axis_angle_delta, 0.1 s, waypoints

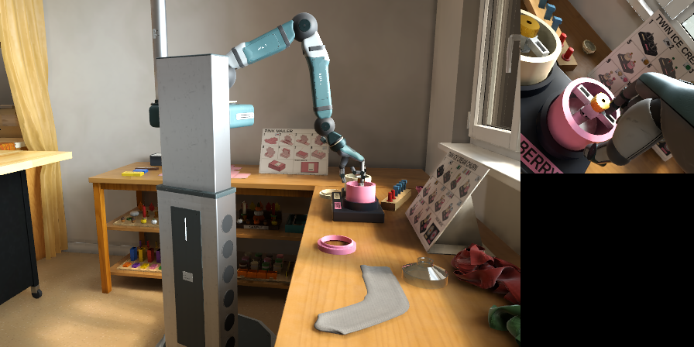R 318 -425 906, 1 0 -100, 49 -87 0, 33, tips 15 14 124, 14 82 125, 6 44 74. Base. Camera -1167 -914 1224, 84 51 -19, 52 -86 -1

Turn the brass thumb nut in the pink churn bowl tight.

position: 1.7 1.8 0.0; rotation: 0.11 0.43 0.89 0.3; gripper: 3.1; thumb: 0.0 0.0 0.0; index: 0.1 -0.4 0.0; middle: 0.0 0.0 0.0
base: 0.0 0.0 -0.1
